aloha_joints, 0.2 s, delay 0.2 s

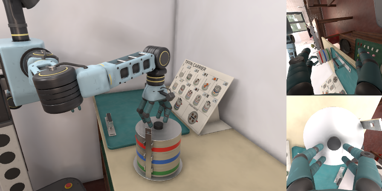R joints 83 102 -76 108 -87 97 11, 342 -503 178, -2 0 -100, -100 8 2, 46, tips 19 -34 131, 19 29 131, -19 27 131, -19 -31 131. L joints -25 7 -10 141 69 -100 -78, 218 4 107, -20 -88 -42, 27 36 -89, 112, tips 19 66 131, 19 -66 131, -19 -66 131, -19 66 131. Torso joints 638. Base. Camera -61 -971 523, 56 74 -38, 79 -61 -1
[-0.439, 0.114, -0.172, 2.459, 1.206, -1.752, -1.359, 1.00, 0.019, 0.066, 0.131, 0.019, -0.066, 0.131, -0.019, -0.066, 0.131, -0.019, 0.066, 0.131, 1.448, 1.772, -1.331, 1.891, -1.513, 1.699, 0.201, 0.41, 0.019, -0.034, 0.131, 0.019, 0.029, 0.131, -0.019, 0.027, 0.131, -0.019, -0.031, 0.131, 0.638, 0.000, 0.000, 0.000]

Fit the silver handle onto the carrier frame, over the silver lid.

[-0.438, 0.114, -0.172, 2.458, 1.206, -1.752, -1.359, 1.00, 0.019, 0.066, 0.131, 0.019, -0.066, 0.131, -0.019, -0.066, 0.131, -0.019, 0.066, 0.131, 1.439, 1.738, -1.292, 2.128, -1.467, 1.704, 0.548, 0.32, 0.019, -0.025, 0.130, 0.019, 0.021, 0.129, -0.019, 0.020, 0.129, -0.019, -0.022, 0.129, 0.638, 0.000, 0.000, 0.000]
